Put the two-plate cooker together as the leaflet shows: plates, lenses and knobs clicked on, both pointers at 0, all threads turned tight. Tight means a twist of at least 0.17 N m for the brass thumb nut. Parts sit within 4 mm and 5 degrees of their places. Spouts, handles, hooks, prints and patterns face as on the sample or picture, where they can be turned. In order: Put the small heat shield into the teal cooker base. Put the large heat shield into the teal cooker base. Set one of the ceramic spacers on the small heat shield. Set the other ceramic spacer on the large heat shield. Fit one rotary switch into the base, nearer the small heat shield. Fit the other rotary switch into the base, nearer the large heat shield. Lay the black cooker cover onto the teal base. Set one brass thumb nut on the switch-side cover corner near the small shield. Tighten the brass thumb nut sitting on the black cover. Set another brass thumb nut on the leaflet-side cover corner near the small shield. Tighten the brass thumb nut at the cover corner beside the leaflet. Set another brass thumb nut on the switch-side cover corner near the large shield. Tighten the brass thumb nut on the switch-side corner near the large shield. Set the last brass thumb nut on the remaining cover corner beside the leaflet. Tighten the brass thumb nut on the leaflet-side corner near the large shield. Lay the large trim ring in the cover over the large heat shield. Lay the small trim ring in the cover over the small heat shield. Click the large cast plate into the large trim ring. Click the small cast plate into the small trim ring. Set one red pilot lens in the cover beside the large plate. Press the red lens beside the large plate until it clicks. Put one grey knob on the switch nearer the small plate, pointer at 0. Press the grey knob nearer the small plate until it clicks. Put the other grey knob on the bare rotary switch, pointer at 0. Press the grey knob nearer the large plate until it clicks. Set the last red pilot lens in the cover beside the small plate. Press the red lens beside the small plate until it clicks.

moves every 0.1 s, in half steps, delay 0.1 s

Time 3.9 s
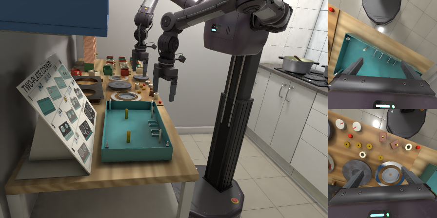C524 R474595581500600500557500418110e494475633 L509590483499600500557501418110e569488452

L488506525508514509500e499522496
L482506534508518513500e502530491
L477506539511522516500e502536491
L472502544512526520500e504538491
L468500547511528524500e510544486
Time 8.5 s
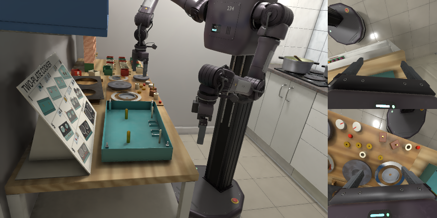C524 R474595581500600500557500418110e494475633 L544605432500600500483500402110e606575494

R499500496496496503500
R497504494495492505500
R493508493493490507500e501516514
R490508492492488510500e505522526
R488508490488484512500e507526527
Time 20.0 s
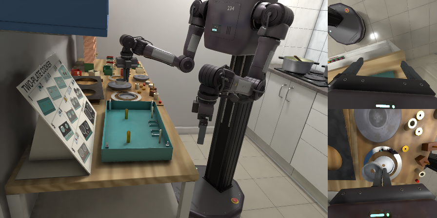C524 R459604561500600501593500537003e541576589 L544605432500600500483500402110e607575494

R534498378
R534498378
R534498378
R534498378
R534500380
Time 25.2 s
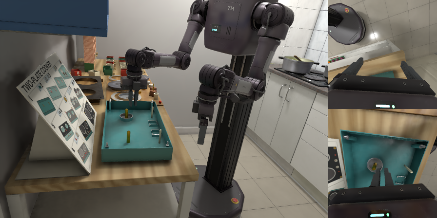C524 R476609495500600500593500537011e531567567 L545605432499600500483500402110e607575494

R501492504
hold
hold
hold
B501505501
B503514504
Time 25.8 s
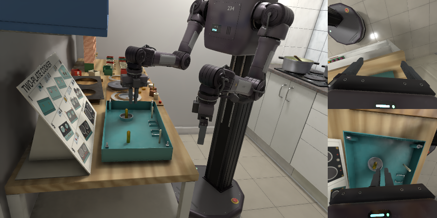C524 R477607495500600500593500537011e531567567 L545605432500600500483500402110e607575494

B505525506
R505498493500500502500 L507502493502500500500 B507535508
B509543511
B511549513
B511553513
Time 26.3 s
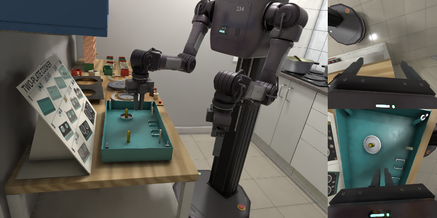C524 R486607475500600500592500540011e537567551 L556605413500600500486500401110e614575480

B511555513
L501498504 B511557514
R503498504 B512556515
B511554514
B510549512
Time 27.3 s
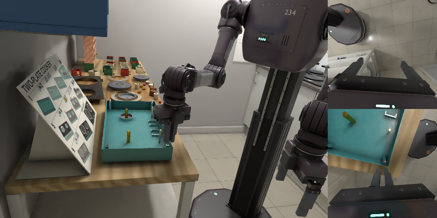C524 R516607418500600500588500548011e562567497 L592606363500600500495500400110e645575433

hold
hold
hold
hold
hold
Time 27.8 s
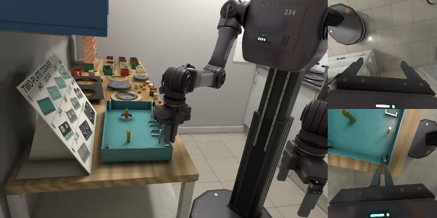C524 R516607418500600500588500548011e562567495 L592605363500600500495500400110e646575431

hold
hold
hold
R489498527500502500509
R477498553500504500500
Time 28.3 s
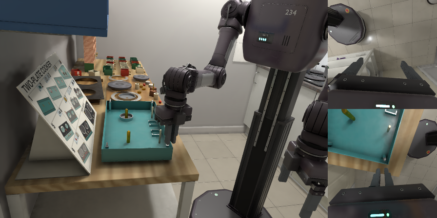C524 R517607418500600500588500548011e562567495 L592606362500600500495500400110e646575431

R463500582500506500500
R454500600500506500500
R448500612500508500500
R446498614500508500500
R446498614500508500500
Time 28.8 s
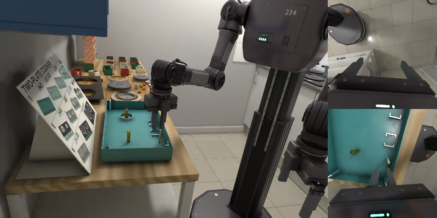C524 R505607443500600500591500542020e565572506 L592605362500600500495500400110e646575431

R446500614500508500500
R446500614502508500500
R446498614502508500500
R446498614500508500500
R446500614500508502500
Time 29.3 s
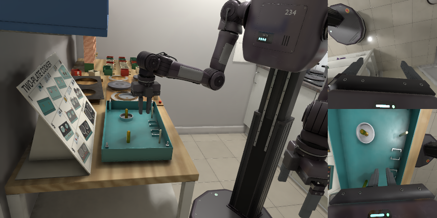C524 R489607474500600500593500536020e567575515 L592605362500600500495500400110e646575431

R448500614502508502500
R448498614502508500500
R446498614500508500500
R446498612500508500500
R448498612500508502500
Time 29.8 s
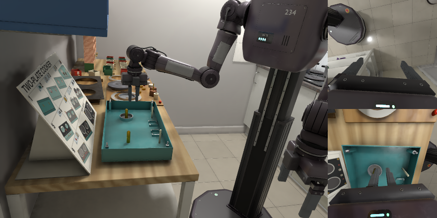C524 R474607506500600500596500528020e562574519 L592605362500600500495500400110e646575431

R448498612500508502500
R448498614502508500500
R448496614502508500500
R448496612500508502500
R448500612500508502500
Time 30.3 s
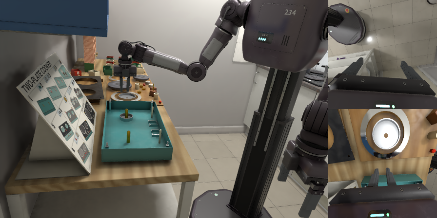C524 R459607537501600500598499521020e549570527 L592605362500600500495500400110e646575431

R454512602502508502500
R463524584502506502500
R479536551500504502500
R494538520
R502526502
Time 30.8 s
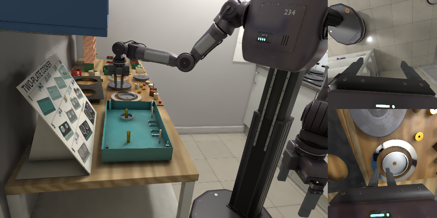C524 R449614559500600499599500515020e537562539 L592605363500600500495500400110e646575431

hold
hold
hold
hold
hold
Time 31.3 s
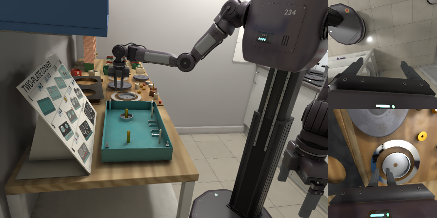C524 R449616559500600500599500515020e537562539 L592605362500600500495500400110e646575431

R504498497
R505496495
hold
hold
R502498502
hold
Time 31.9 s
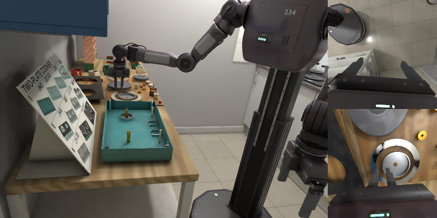C524 R449616558500600500599500515020e538562539 L592605362500600500495500400110e646575431

R504508499
R506528499
R506540499
R504538501
R502526502500500500500
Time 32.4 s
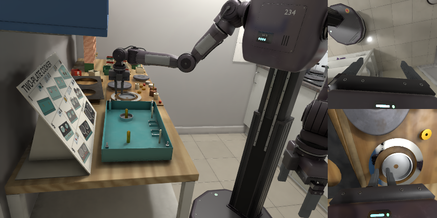C524 R450622558500600500599500516020e538563540 L592605362500600500495500400110e646575431

hold
R502498500
R504496499500500500480
R504498499
hold
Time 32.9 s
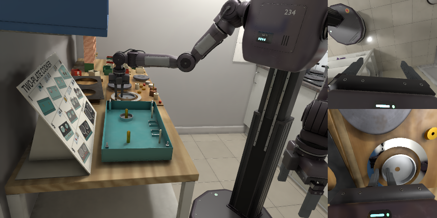C524 R450625558500600500599500516020e538562540 L592605362500600500495500400110e646575431

hold
hold
hold
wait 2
R504472499
R504444499
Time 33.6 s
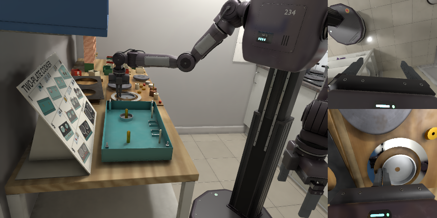C524 R450626558500600500599500516002e538562541 L592605362500600500495500400110e646575431

R504424499
R504418491
R510426457
R515444420
R519470395
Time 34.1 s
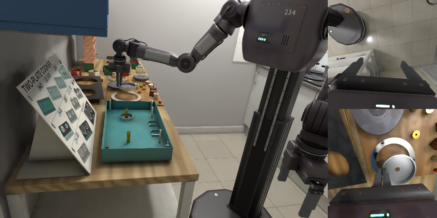C524 R450607554500600500599500516002e538563536 L592605362500600500495500400110e646575431

R521490386
R523498382
R523498382
R523498382
R523500382
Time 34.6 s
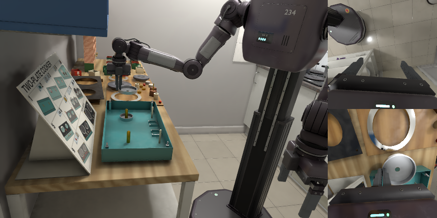C524 R455604523500600500599500515002e543567525 L592605362500600500495500400110e646575431

R522498380
R522498380
R521498382
R521498382
R521498384
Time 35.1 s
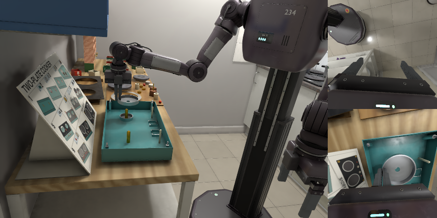C524 R460604490500600500599500515002e545567515 L592605362500600500495500400110e646575431

R523498382
R523498382
R523498384
R520504390
R518512401
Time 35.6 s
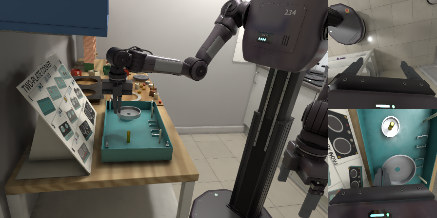C524 R465604457500600500599500516002e542561504 L592605362500600500495500400110e646575431

R512524437
R507532472
R503522493
R502506502
hold
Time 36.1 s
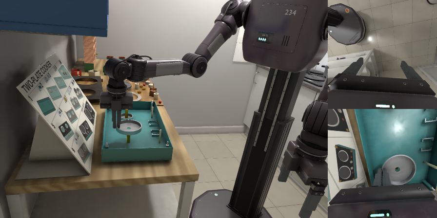C524 R468610441500600500599500516002e540556497 L592605362500600500495500400110e646575431

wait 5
R503498504
hold
hold
hold
R502508502
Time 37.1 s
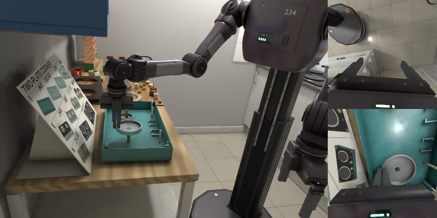C524 R468610441500600500599500516002e540557497 L592605362500600500495500400110e646575431

R502518500
R502524500
R502530502
R502538502
R502542502
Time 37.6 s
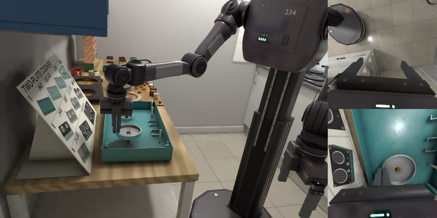C524 R468616441500600500599500516002e540556497 L592605362500600500495500400110e646575431

R502534502
R502524502e498490488
R502512502
hold
hold
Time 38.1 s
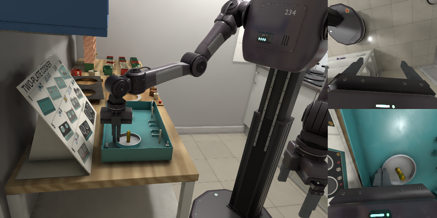C524 R468625441500600500599500515002e539555496 L592605362500600500495500400110e646575431

hold
R503498504500500502512
hold
hold
hold
R500498502
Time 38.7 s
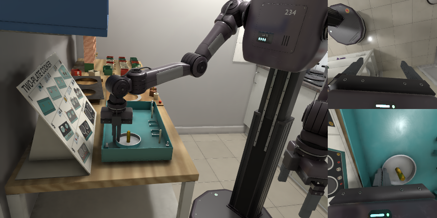C524 R468625441500600500599500515002e540556496 L592605362500600500495500400110e646575431

hold
R502496502500500500500
hold
hold
hold
R502474502
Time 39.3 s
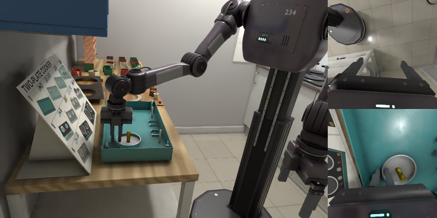C524 R468624441500600500599500515014e540556496 L592605362500600500495500400110e646575431

R503446504500500500528
R504426511
R509422527
R520444565
R530474604
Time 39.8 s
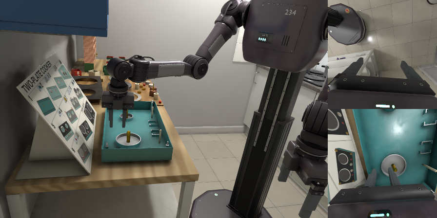C524 R469608445499600500599501516041e542559499 L592605362500600500495500400110e646575431

R533492622
R534498626
R534502626
R533502624
R535500624
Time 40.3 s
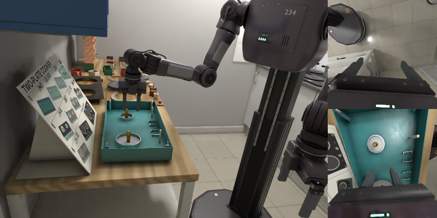C524 R478607478499600500599501515042e557572515 L592605362500600500495500400110e646575431

R533500624
R530502625
R526502625
R516500627
R506500627
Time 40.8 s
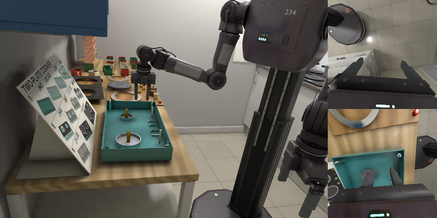C524 R486607516500600500599501515042e573577524 L592605362500600500495500400110e646575431

R503500626
R506500627
R519498625e499500518
R535498620
R555500608
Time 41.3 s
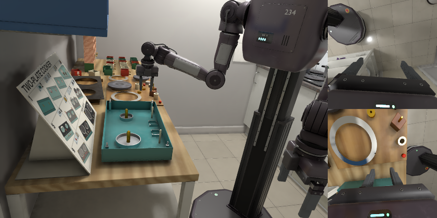C524 R489607547500600500599500516042e573577526 L592605362500600500495500400110e646575431

R566502591
R557508563
R538514538
R517512517
R505504505
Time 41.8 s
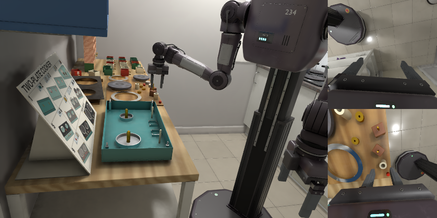C524 R502609565500600500599500515042e578577524 L592605362500600500495500400110e646575431

hold
hold
R502516500
R504534499
R504540499
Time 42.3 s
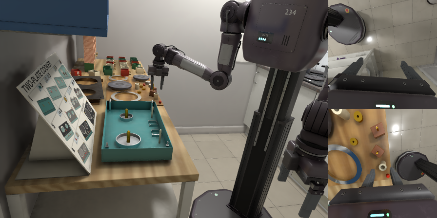C524 R502612565500600500599500515042e579577525 L592605362500600500495500400110e646575431

R502538500
R502536500
R502530500
R502516500
hold
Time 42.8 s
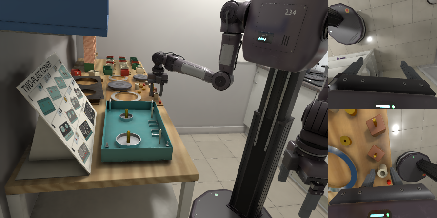C524 R502622565500600500599500515042e582577525 L592605362500600500495500400110e646575431

hold
R502498502500500500470
hold
hold
hold
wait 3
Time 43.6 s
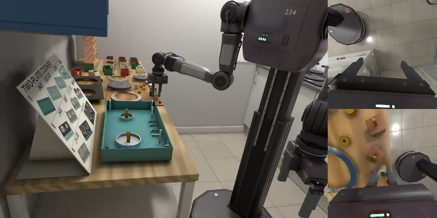C524 R502622565500600500599500515025e582577525 L592605362500600500495500400110e646575431

hold
R502474500
R502446500
R502426498
R494420491
R471434463
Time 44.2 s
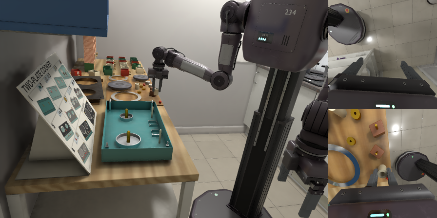C524 R502612565500600500599500515024e580577524 L592605362500600500495500400110e646575431

R447456433
R441480411
R445494401
R461498391
R475498387
